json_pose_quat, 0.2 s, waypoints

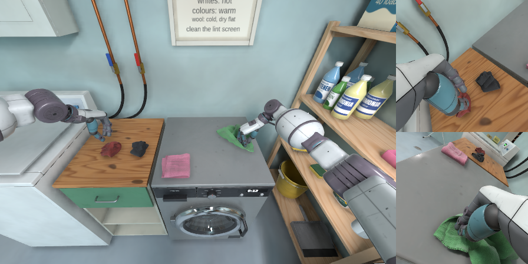R 817 -279 874, -1 0 -100, 0 100 0, 0, tips 18 51 153, 31 58 153, 6 61 155. L 692 430 1047, 1 0 -100, -99 17 -1, 14, tips 21 -41 153, 29 -76 155, 6 -76 155. Base. Head 0 40. Camera 161 0 1516, 76 0 -64, 0 -100 0
{"right": {"position": [0.817, -0.279, 0.874], "rotation": [0.003, 0.001, -1.000, -0.002], "gripper": 0.000, "thumb": [0.018, 0.051, 0.153], "index": [0.031, 0.058, 0.153], "middle": [0.006, 0.061, 0.155]}, "left": {"position": [0.692, 0.430, 1.047], "rotation": [0.001, -0.644, 0.765, -0.003], "gripper": 0.014, "thumb": [0.021, -0.041, 0.153], "index": [0.029, -0.076, 0.155], "middle": [0.006, -0.076, 0.155]}, "base": [0.000, 0.000, 0.000], "head": [0.000, 0.700]}

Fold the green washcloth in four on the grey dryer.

{"right": {"position": [0.815, -0.281, 0.873], "thumb": [0.024, 0.079, 0.142], "index": [0.028, 0.042, 0.146], "middle": [0.007, 0.052, 0.150]}, "left": {"index": [0.030, -0.076, 0.154]}}
